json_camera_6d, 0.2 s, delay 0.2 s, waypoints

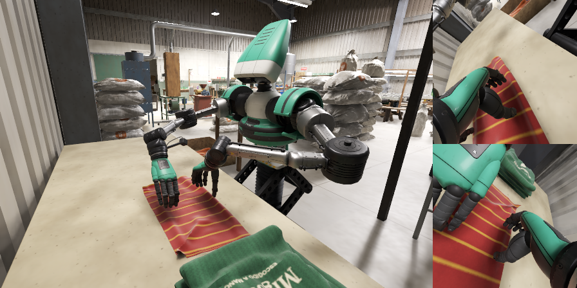R -160 185 735, -1 96 26, 48 24 -85, 69, tips 15 4 124, 21 89 125, 4 89 125, -13 90 122, -27 90 109. L -29 166 801, -2 95 31, 49 28 -83, 70, tips 15 -4 124, 21 -89 126, 4 -89 125, -12 -89 121, -28 -91 108. Base. Camera 1268, 1 -96 -29
{"right": {"position": [-0.160, 0.185, 0.735], "rotation": [0.878, -0.118, 0.463, 0.478, 0.237, -0.846], "gripper": 0.069, "thumb": [0.015, 0.004, 0.124], "index": [0.021, 0.089, 0.125], "middle": [0.004, 0.089, 0.125], "ring": [-0.013, 0.090, 0.122], "little": [-0.027, 0.090, 0.109]}, "left": {"position": [-0.029, 0.166, 0.801], "rotation": [0.873, -0.131, 0.470, 0.487, 0.279, -0.827], "gripper": 0.070, "thumb": [0.015, -0.004, 0.124], "index": [0.021, -0.089, 0.126], "middle": [0.004, -0.089, 0.125], "ring": [-0.012, -0.089, 0.121], "little": [-0.028, -0.091, 0.108]}, "base": [0.000, 0.000, 0.000]}

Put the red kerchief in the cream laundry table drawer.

{"right": {"position": [-0.155, 0.209, 0.742], "rotation": [0.877, -0.106, 0.468, 0.479, 0.238, -0.845], "gripper": 0.069, "thumb": [0.015, 0.005, 0.124], "index": [0.021, 0.089, 0.125], "middle": [0.004, 0.089, 0.125], "ring": [-0.013, 0.090, 0.122], "little": [-0.027, 0.092, 0.109]}, "left": {"position": [-0.029, 0.190, 0.808], "rotation": [0.874, -0.138, 0.467, 0.486, 0.282, -0.827], "gripper": 0.069, "thumb": [0.015, -0.004, 0.124], "index": [0.021, -0.089, 0.126], "middle": [0.004, -0.089, 0.125], "ring": [-0.012, -0.090, 0.121], "little": [-0.028, -0.091, 0.108]}, "base": [0.000, 0.000, 0.000]}
